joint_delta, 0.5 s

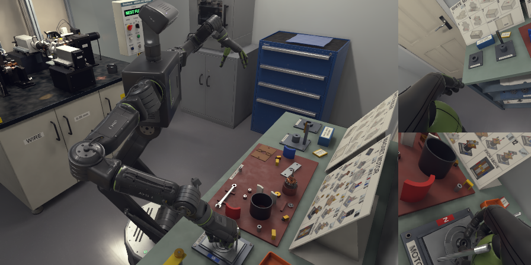R joints 111 106 -128 101 88 -38 -12, 357 -529 25, -1 0 -100, 99 11 -1, 6, tips 17 31 108, 18 59 107, 7 45 63, -10 43 56, -22 42 51. L joints 82 83 -39 136 91 -98 52, 332 302 306, 0 0 -100, -100 0 0, 96, tips 15 12 123, 21 -106 124, 4 -106 125, -13 -107 122, -28 -104 102. Torso joints 436. Base. Camera 376 -1083 775, -13 84 -53, 99 15 -1

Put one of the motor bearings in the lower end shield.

R451487523497513528500494t500504498i501495498m500500500r500500500l500500500 L501499501499501498500500t500500500 B500500500
